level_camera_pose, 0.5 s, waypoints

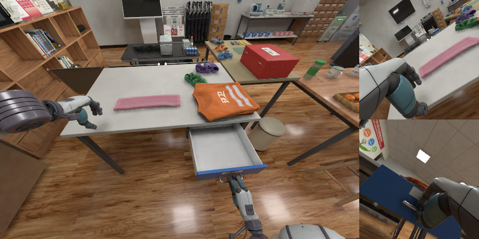R 274 697 176, -8 49 87, -4 -87 49, 0, tips 21 48 152, 29 63 153, 6 63 153. L -384 408 360, -2 99 17, 9 17 -98, 53, tips 22 -21 153, 30 -94 155, 6 -94 154. Base. Head -6 49. Camera 1350, 0 75 66, 100 0 0
R568674294492549587496413549000t500500500i500500500m500500500 L404602340498599517509517402053t500500500i500500500m500500500 B500500500 E500500

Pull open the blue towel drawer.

R568674289492550586496413550000t503523491i500489495m500495497 L404602340498599517509517402052i500499500
